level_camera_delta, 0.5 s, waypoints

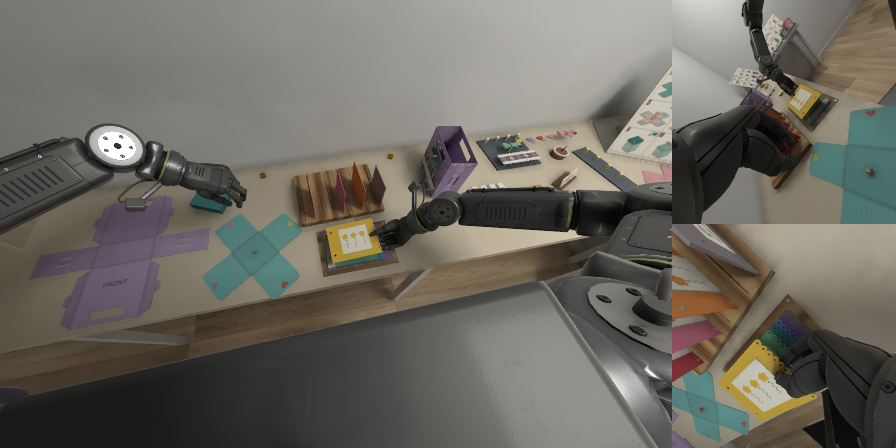R 101 556 284, -95 27 -14, 25 95 16, 0, tips 14 38 101, 18 48 103, 3 47 101, -10 55 102, -23 56 92. L -232 415 295, 12 98 13, -99 12 -4, 11, tips 13 -27 105, 20 -51 105, 5 -51 105, -8 -34 55, -18 -33 50. Base. Head -12 60. Camera 1419, 0 87 50, 100 0 0

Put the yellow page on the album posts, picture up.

R487506498500500500500t500513493i500493498m501495498r500500500l500500500 L500500500500500500501t500500500i500500500m500500500r500500500l500500500 B500500500 E500500
